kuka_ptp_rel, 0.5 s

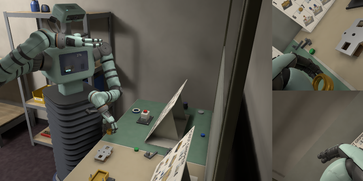R joints 69 64 -27 104 -89 47 -96, 492 -94 1446, -10 99 5, 97 11 -22, 81, tips 13 -10 103, 18 89 104, 3 90 105. L joints 32 5 -47 96 32 -122 111, 434 3 909, 0 0 -100, -96 -29 0, 32, tips 13 -17 104, 20 -62 105, 6 -63 105. Torso joints 350. Base. Camera 1325 -565 1589, -70 60 -38, 65 76 0

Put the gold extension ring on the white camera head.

R: PTP_REL {A1 -0.05, A2 0.06, A3 0.13, A4 -0.10, A5 0.19, A6 0.10, A7 -0.22}
L: PTP_REL {A1 -8.31, A2 16.46, A3 11.10, A4 21.27, A5 11.22, A6 -2.51, A7 -9.81}
L: GRIP(18.7)
L: SET_thumb({thumb_x -1.0, thumb_y 10.7, thumb_z 3.2})
L: SET_index({index_x 0.9, index_y -5.7, index_z 1.4})
L: SET_middle({middle_x 0.2, middle_y -5.0, middle_z 1.4})
